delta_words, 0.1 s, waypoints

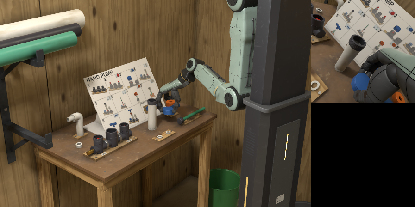R 59 937 2099, -1 100 -1, -91 -1 41, 43, tips 19 27 148, 31 88 150, 8 89 150, -14 49 72. Base. Camera 1801, 0 40 92, 100 0 0

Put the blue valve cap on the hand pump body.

R right 20 up 35 near 27 tipnear 1 ccw 4 close 14t501512498i498493499m500492498r500501498 B500500500
